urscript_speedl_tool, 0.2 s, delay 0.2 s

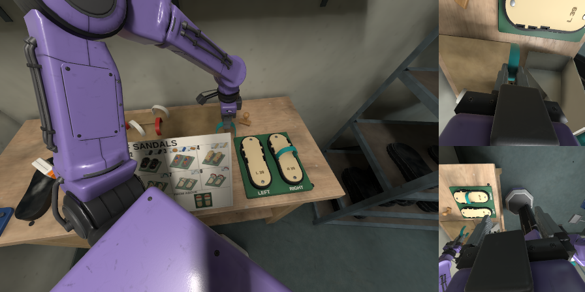R 422 200 89, 0 100 0, 30 0 -95, 94. L 27 464 429, 0 100 0, 7 0 -100, 19. Base. Head 34 55. Camera 649, 0 82 57, 100 0 0

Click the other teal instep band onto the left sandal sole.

speedl(in_tool([0.000, 0.000, 0.000, 0.00, 0.00, 0.00]), a=5) # right
rq_move(0) # right
speedl(in_tool([0.169, 0.130, -0.057, 0.01, 0.02, -0.06]), a=5) # left
rq_move(254) # left
set_base([0.000, 0.000, 0.00])
set_head([0.00, 0.00])
